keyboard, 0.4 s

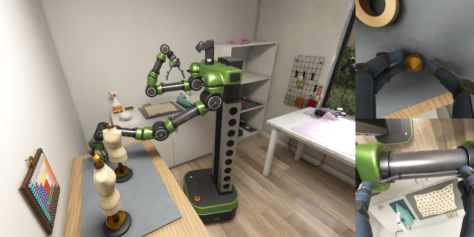R -35 316 1452, 0 100 0, -99 0 -13, 126, tips 0 -75 146, 12 74 147, -12 74 147. L -540 710 914, 0 100 0, -98 0 18, 34, tips 0 26 145, 12 -25 147, -12 -26 146. Base. Camera 1599, -2 43 90, 100 5 0

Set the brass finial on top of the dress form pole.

L> f1 e1 x14 thumb 0 -6 0 index 0 5 0 middle 0 6 0
